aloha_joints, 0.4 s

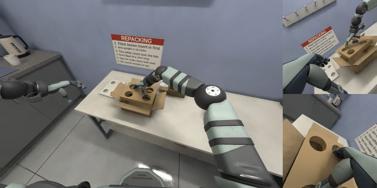R joints 102 8 73 58 44 -20 -69, 613 44 160, -13 11 -98, 70 72 -1, 81, tips 13 -12 102, 17 95 101, 3 90 105, -10 94 100. L joints 155 90 55 109 63 -25 -70, 449 339 299, 10 -42 -90, -91 33 -25, 81, tips 13 10 103, 18 -89 104, 3 -89 105, -11 -90 102. Torso joints 712. Base. Head 2 46. Camera 135 7 646, 69 2 -72, 4 -100 0
[2.714, 1.563, 0.959, 1.902, 1.092, -0.428, -1.229, 1.00, 0.013, 0.010, 0.103, 0.018, -0.089, 0.104, 0.003, -0.089, 0.105, -0.011, -0.090, 0.102, 1.789, 0.138, 1.280, 1.016, 0.769, -0.352, -1.212, 1.00, 0.013, -0.012, 0.102, 0.017, 0.095, 0.101, 0.003, 0.090, 0.105, -0.010, 0.094, 0.100, 0.712, 0.000, 0.000, 0.000, 0.039, 0.802]

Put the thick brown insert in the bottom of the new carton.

[2.714, 1.565, 0.959, 1.900, 1.093, -0.430, -1.232, 1.00, 0.013, 0.010, 0.103, 0.018, -0.089, 0.104, 0.003, -0.089, 0.105, -0.011, -0.090, 0.102, 1.757, 0.143, 1.268, 1.026, 0.737, -0.325, -1.215, 0.96, 0.011, 0.004, 0.105, 0.019, 0.085, 0.103, 0.003, 0.081, 0.106, -0.011, 0.088, 0.102, 0.712, 0.000, 0.000, 0.000, 0.040, 0.803]
